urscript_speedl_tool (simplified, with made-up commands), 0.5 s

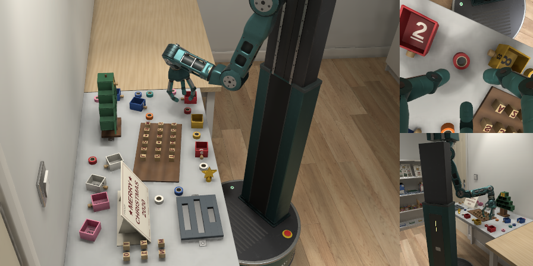R -24 1137 1591, 19 98 -10, -3 -10 -99, 50, tips 0 -33 153, 29 17 153, -29 17 152. Base. Camera 1228, 3 64 76, 100 -4 0

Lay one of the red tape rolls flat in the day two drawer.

speedl(in_tool([0.025, -0.010, 0.060, -0.02, -0.04, 0.05]), a=5)
rq_move(169)
set_thumb([0.000, 0.000, 0.000])
set_index([0.000, 0.000, 0.000])
set_middle([0.000, 0.000, 0.000])
set_base([0.000, 0.000, 0.000])
